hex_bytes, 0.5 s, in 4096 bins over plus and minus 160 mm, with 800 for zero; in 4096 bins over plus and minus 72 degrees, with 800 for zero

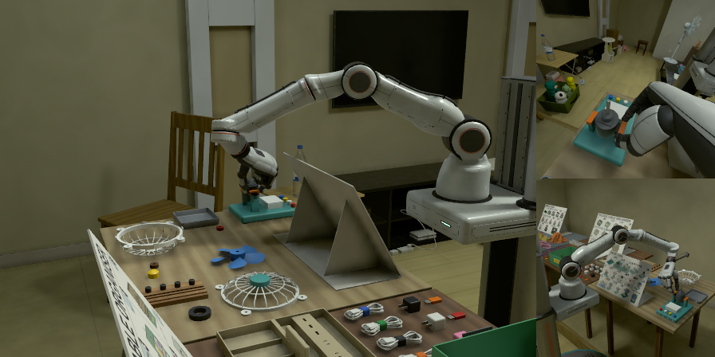R -52 519 1813, -15 91 38, 92 -2 40, 17, tips 22 38 177, 22 90 178, 9 64 89, -15 61 80, -32 60 72. Base. Camera 631, 0 26 97, 100 1 0

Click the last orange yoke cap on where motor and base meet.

803815807800800800FA27F57A080B7EA8508128017FF81A7FE7FC8188067F081E800800800
